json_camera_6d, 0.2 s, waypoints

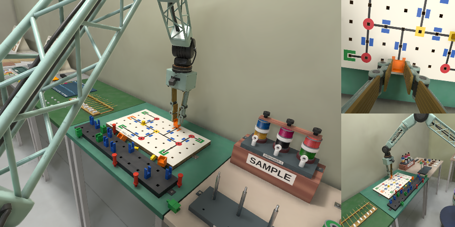R 34 23 1049, -7 90 43, -74 -33 59, 29. Base. Camera 530, 7 -90 -43
{"arm": {"position": [0.034, 0.023, 1.049], "rotation": [-0.672, 0.278, -0.687, -0.738, -0.334, 0.586], "gripper": 0.029}, "base": [0.000, 0.000, 0.000]}

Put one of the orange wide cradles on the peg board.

{"arm": {"position": [0.033, 0.028, 1.052], "rotation": [-0.672, 0.277, -0.687, -0.737, -0.336, 0.586], "gripper": 0.019}, "base": [0.000, 0.000, 0.000]}
